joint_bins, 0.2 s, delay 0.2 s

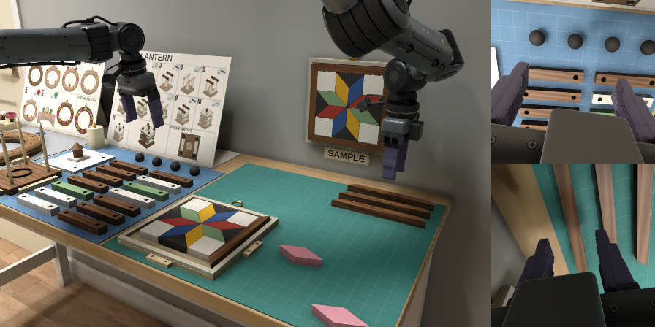R joints 20 31 -7 59 -70 -56 157, 463 -421 874, 0 1 -100, -100 6 0, 48. L joints -22 7 -12 118 -4 -86 11, 326 186 940, 16 -2 -99, -11 -99 0, 94. Torso joints 788. Base. Camera -453 -603 1219, 80 49 -35, 52 -85 -1

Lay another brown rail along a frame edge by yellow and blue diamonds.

129 127 123 120 140 130 120 87 128 128 128 128 128 128 128 255 128 128 128 128
